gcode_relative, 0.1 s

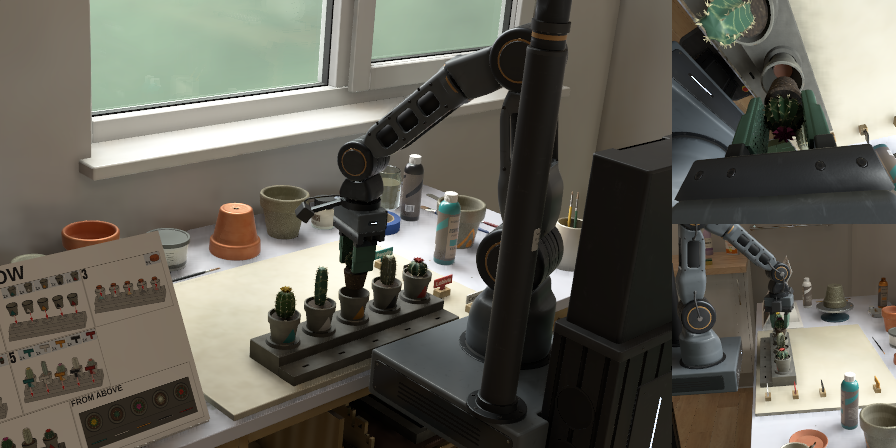R 334 97 160, -1 0 -100, 97 -24 -1, 36. Base. Camera -858 1238 846, 69 -63 -35, -65 -75 7

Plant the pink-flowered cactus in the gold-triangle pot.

G91 G1 X-0.5 Y0.2 Z-1.1 A0.0 B0.0 C0.0 S0.4
